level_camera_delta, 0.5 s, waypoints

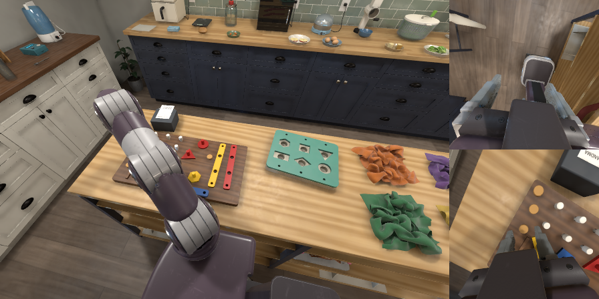R -428 640 579, -13 96 24, 87 -1 49, 44. L -415 563 -225, 0 100 0, 21 0 98, 94. Base. Head -78 51. Camera 749, 0 78 62, 100 0 0

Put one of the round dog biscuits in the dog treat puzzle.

R495566499500500501500 L500500500500500500500 B500500500
